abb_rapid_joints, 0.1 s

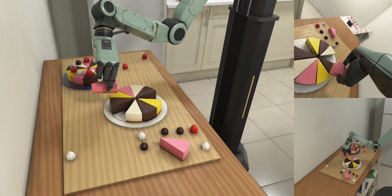R joints -14 34 85 34 -97 -69, 660 266 127, 18 0 -98, -1 100 0, 19, tips 20 29 149, 20 81 150, 8 53 81, -13 50 72. Torso joints 692. Base. Camera 753 1066 579, -25 -80 -55, -96 29 1
MoveAbsJ [-14.3,33.5,84.5,33.7,-96.6,-69.1], vmax, fine, tool0;
g_MoveTo 18.6;
Set_thumb [19.5,29.3,148.7];
Set_index [20.0,81.4,149.7];
Set_middle [8.4,52.6,80.7];
Set_ring [-13.2,50.5,71.5];
Set_torso [692.0];
Set_base [0.0,0.0,0.0];

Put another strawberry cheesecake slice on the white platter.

MoveAbsJ [-16.7,26.7,96.6,33.2,-99.9,-63.7], vmax, fine, tool0;
g_MoveTo 3.8;
Set_thumb [19.6,32.7,148.1];
Set_index [20.9,77.5,149.0];
Set_middle [8.4,52.7,80.7];
Set_ring [-13.2,50.5,71.4];
